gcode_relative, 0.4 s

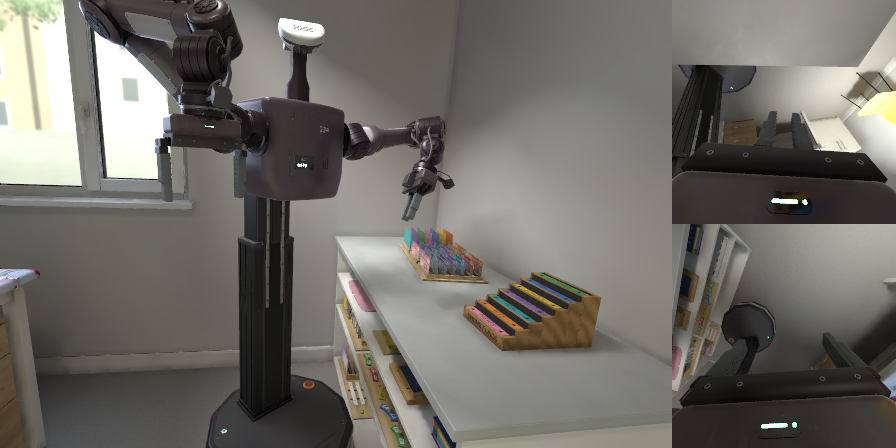R 318 -383 1134, 0 0 -100, 0 -100 0, 110. L 358 164 1055, 4 -50 -86, 82 -48 32, 21. Base. Camera 873 -606 1198, -71 68 -19, 68 73 4

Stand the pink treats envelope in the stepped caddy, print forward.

T2 G91 G1 X-20.0 Y60.6 Z-20.2 A-7.2 B4.0 C14.0 S20.5
